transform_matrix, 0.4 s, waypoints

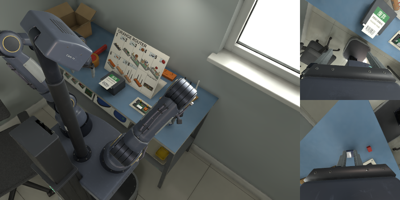R 431 -224 35, 0 0 -100, -83 56 0, 22. L 279 299 213, 0 0 -100, 41 -91 0, 110. Base. Camera -245 -464 1119, 53 31 -79, 59 -80 8
right matrix: -0.560 -0.828 -0.001 0.431 -0.828 0.560 -0.002 -0.224 0.002 0.000 -1.000 0.035; gripper: 0.022
left matrix: 0.914 0.406 0.000 0.279 0.406 -0.914 0.001 0.299 0.000 -0.001 -1.000 0.213; gripper: 0.110
base: 0.000 0.000 0.000

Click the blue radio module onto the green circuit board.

right matrix: -0.904 -0.427 -0.001 0.430 -0.427 0.904 -0.003 -0.193 0.002 -0.002 -1.000 0.072; gripper: 0.000
